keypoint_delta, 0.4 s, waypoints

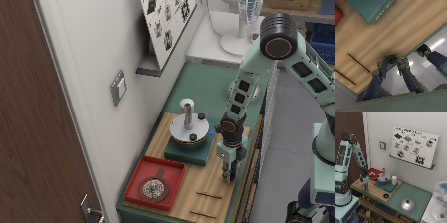R 116 1302 990, -2 100 1, 71 1 70, 26. Base. Camera 2188, -6 70 71, 100 8 0

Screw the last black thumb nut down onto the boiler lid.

R498494500518500517481500481
